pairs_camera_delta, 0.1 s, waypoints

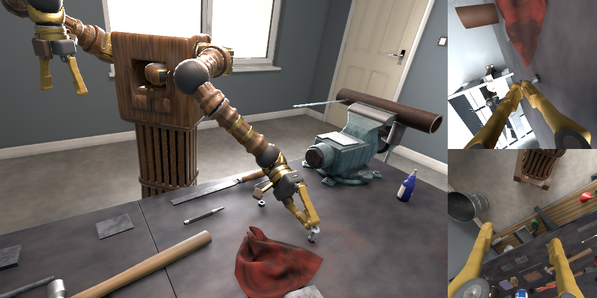R -423 -160 680, -6 89 45, 96 18 -22, 100. L 205 172 606, 39 73 -57, -22 67 71, 1. Camera 457, 6 -89 -45

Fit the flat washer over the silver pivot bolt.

R: position x=+0 y=+0 z=+0 rotation rx=-0.1 ry=+0.0 rz=+0.0 | L: position x=+0 y=+2 z=+0 rotation rx=-0.8 ry=+0.1 rz=-0.2 grip=-1
